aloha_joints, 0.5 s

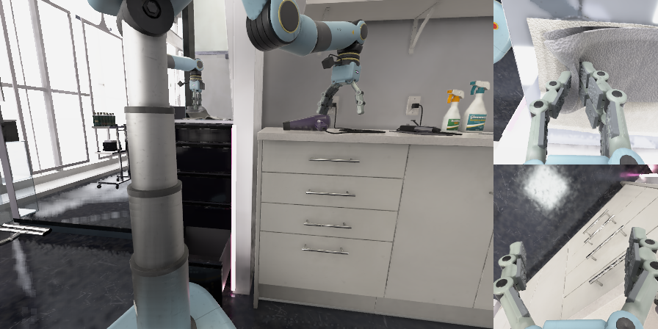R joints 27 0 77 0 -109 0, 498 -241 985, -9 0 -100, 0 100 0, 104. L joints 13 50 74 49 -95 -57, 400 590 1020, -3 -2 -100, 71 71 -3, 8. Torso joints 657. Camera -159 -633 968, 59 78 -20, 80 -60 2
[0.228, 0.879, 1.300, 0.861, -1.650, -0.993, 0.07, 0.471, 0.001, 1.339, 0.004, -1.896, 0.001, 1.00, 0.657]

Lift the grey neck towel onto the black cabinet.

[0.257, 0.827, 1.214, 0.850, -1.703, -1.037, 0.05, 0.471, 0.001, 1.339, 0.004, -1.897, 0.001, 1.00, 0.657]
